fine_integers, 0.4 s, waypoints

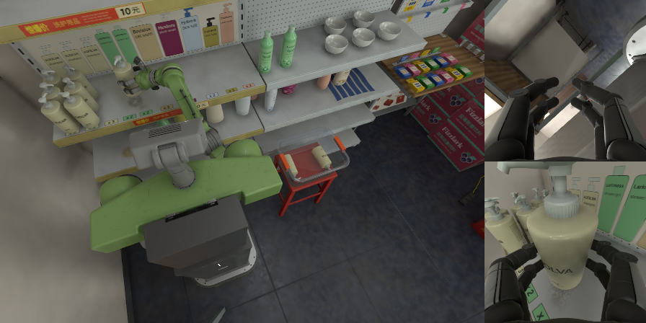R 621 132 1166, 58 74 -34, 77 -64 -6, 64, tips 18 -41 146, 18 39 146, -18 39 146, -18 -41 146. L -67 235 452, -97 14 -19, 4 -71 -71, 20, tips 18 18 146, 18 -18 147, -18 -18 147, -18 18 147. Base. Camera -270 -66 1863, 45 -16 -88, -34 -94 0
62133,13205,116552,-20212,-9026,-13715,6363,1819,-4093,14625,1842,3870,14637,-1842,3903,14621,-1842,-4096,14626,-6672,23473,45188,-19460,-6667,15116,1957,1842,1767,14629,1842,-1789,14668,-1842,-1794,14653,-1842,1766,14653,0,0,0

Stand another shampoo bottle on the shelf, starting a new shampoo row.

67789,23046,112866,-22132,-7716,-14772,4864,1825,-1574,14051,1842,269,13496,-1842,296,13568,-1842,-462,13648,-6688,23490,45176,-19460,-6673,15118,1924,1842,1762,14626,1842,-1736,14625,-1842,-1827,14664,-1842,1757,14625,3,-8,0
